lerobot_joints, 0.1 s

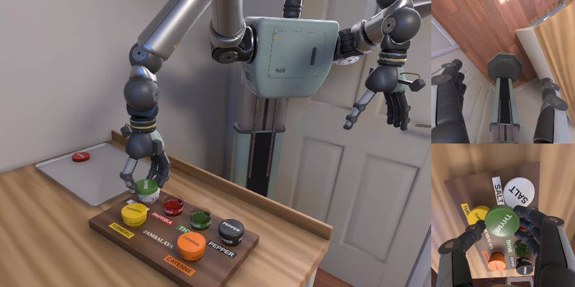R joints 130 12 134 110 29 23 25, 415 -523 109, 0 0 -100, -60 80 1, 55, tips 0 -38 145, 23 26 147, 0 34 147, -23 26 146. L joints 126 19 -109 105 -75 32 -95, 481 56 275, 0 0 -100, 0 -100 0, 126, tips 0 76 145, 23 -74 147, 0 -74 147, -23 -74 147. Torso joints 793. Base. Camera 1079 -522 502, -89 23 -39, 23 97 5
{"right_j1.pos": 130.4, "right_j2.pos": 11.9, "right_j3.pos": 134.3, "right_j4.pos": 109.5, "right_j5.pos": 29.4, "right_j6.pos": 23.0, "right_j7.pos": 25.3, "right_grip.pos": 44, "right_thumb_x.pos": 0.0, "right_thumb_y.pos": -38.3, "right_thumb_z.pos": 144.9, "right_index_x.pos": 23.0, "right_index_y.pos": 26.1, "right_index_z.pos": 146.6, "right_middle_x.pos": 0.0, "right_middle_y.pos": 34.2, "right_middle_z.pos": 146.7, "right_ring_x.pos": -23.0, "right_ring_y.pos": 25.8, "right_ring_z.pos": 146.2, "left_j1.pos": 126.5, "left_j2.pos": 18.6, "left_j3.pos": -108.6, "left_j4.pos": 105.0, "left_j5.pos": -75.1, "left_j6.pos": 31.5, "left_j7.pos": -95.1, "left_grip.pos": 100, "left_thumb_x.pos": 0.0, "left_thumb_y.pos": 75.8, "left_thumb_z.pos": 144.9, "left_index_x.pos": 23.0, "left_index_y.pos": -74.1, "left_index_z.pos": 146.5, "left_middle_x.pos": 0.0, "left_middle_y.pos": -74.1, "left_middle_z.pos": 146.5, "left_ring_x.pos": -23.0, "left_ring_y.pos": -74.1, "left_ring_z.pos": 146.5, "t1.pos": 792.9, "forward.pos": 0.0, "left.pos": 0.0, "turn_left.pos": 0.0}

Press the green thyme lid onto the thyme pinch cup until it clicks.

{"right_j1.pos": 126.5, "right_j2.pos": 4.5, "right_j3.pos": 135.1, "right_j4.pos": 107.2, "right_j5.pos": 35.6, "right_j6.pos": 23.0, "right_j7.pos": 43.2, "right_grip.pos": 32, "right_thumb_x.pos": 0.0, "right_thumb_y.pos": -25.1, "right_thumb_z.pos": 142.9, "right_index_x.pos": 23.0, "right_index_y.pos": 18.0, "right_index_z.pos": 144.6, "right_middle_x.pos": 0.0, "right_middle_y.pos": 26.7, "right_middle_z.pos": 145.8, "right_ring_x.pos": -23.0, "right_ring_y.pos": 18.5, "right_ring_z.pos": 144.4, "left_j1.pos": 126.3, "left_j2.pos": 18.6, "left_j3.pos": -108.6, "left_j4.pos": 105.1, "left_j5.pos": -75.0, "left_j6.pos": 31.3, "left_j7.pos": -95.0, "left_grip.pos": 100, "left_thumb_x.pos": 0.0, "left_thumb_y.pos": 75.8, "left_thumb_z.pos": 144.9, "left_index_x.pos": 23.0, "left_index_y.pos": -74.1, "left_index_z.pos": 146.5, "left_middle_x.pos": 0.0, "left_middle_y.pos": -74.1, "left_middle_z.pos": 146.5, "left_ring_x.pos": -23.0, "left_ring_y.pos": -74.1, "left_ring_z.pos": 146.5, "t1.pos": 794.6, "forward.pos": 0.0, "left.pos": 0.1, "turn_left.pos": 0.0}
